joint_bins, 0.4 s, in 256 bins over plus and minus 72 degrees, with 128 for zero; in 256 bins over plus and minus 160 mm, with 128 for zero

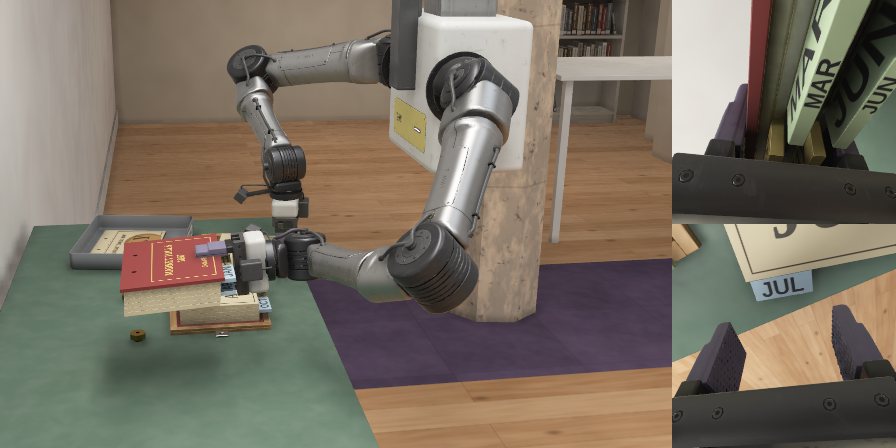R joints 82 43 -126 134 59 -72 113, 292 -199 882, -4 -10 -99, -24 -96 11, 74. L joints 39 53 -80 122 -42 -69 9, 502 219 980, 100 -2 -7, -7 0 -100, 47. Torso joints 401. Base. Camera 607 1696 1519, -21 -93 -30, -98 21 2

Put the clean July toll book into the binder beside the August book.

116 129 130 123 116 127 127 201 128 128 128 128 128 128 128 21 128 128 128 128
